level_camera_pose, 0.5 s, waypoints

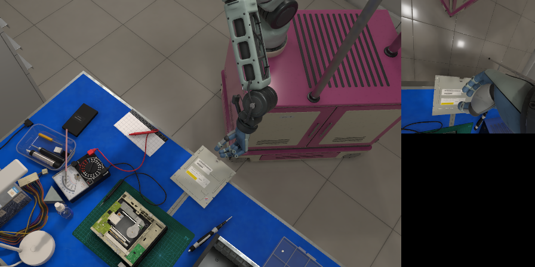R 126 1021 458, -79 46 -41, 54 83 -12, 19, tips 13 24 104, 20 56 105, 5 55 105, -8 33 55, -18 33 50. Camera 1098, 5 89 45, 100 -6 0
R531755364421546459554583488019t500500500i500500500m500500500r500500500l500500500

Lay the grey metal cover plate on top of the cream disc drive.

R536765371426511434516599499019
